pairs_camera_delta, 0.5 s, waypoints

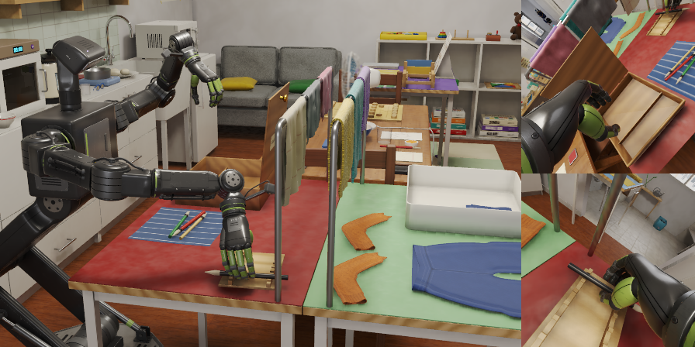R -25 238 1599, 22 93 29, -4 30 -95, 23, tips 15 29 124, 21 67 125, 4 67 125, -12 68 122, -28 70 109. L -191 -244 2208, 1 95 31, -84 -16 52, 50, tips 15 -14 124, 21 -79 126, 4 -80 126, -12 -80 122, -28 -81 109. Base. Camera 1527, -1 -95 -30

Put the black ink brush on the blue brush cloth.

R: position x=+3 y=+13 z=+3 rotation rx=-0.1 ry=-0.5 rz=+0.4 grip=+1 thumb thumb_x=+0 thumb_y=-2 thumb_z=+1 index index_x=+0 index_y=-1 index_z=+1 middle middle_x=+0 middle_y=-1 middle_z=+1 ring ring_x=+0 ring_y=-1 ring_z=+0 little little_x=+0 little_y=-1 little_z=+0 | L: position x=+0 y=+0 z=+0 grip=+1 thumb thumb_x=+0 thumb_y=+0 thumb_z=+0 index index_x=+0 index_y=+0 index_z=+0 middle middle_x=+0 middle_y=+0 middle_z=+0 little little_x=+0 little_y=+0 little_z=-1 | base forward=+0 left=+0 turn_left=+0.0
